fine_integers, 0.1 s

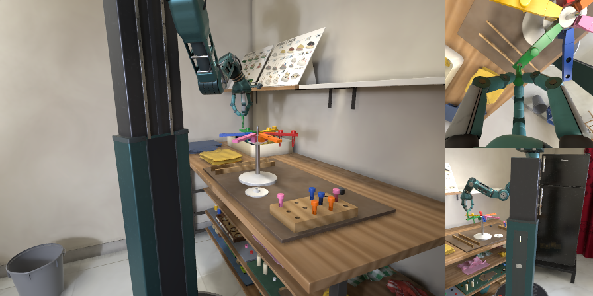R -110 490 300, 4 -2 -100, -23 -97 1, 15, tips 0 -17 152, 13 8 152, -13 8 152. Base. Camera 649 -476 401, -66 72 -21, 74 67 -3
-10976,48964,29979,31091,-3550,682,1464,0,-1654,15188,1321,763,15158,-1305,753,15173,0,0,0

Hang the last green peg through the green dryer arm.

-10899,48877,29564,31087,-3548,546,52,0,-383,14552,-255,-166,14215,266,-172,14225,3,0,-3
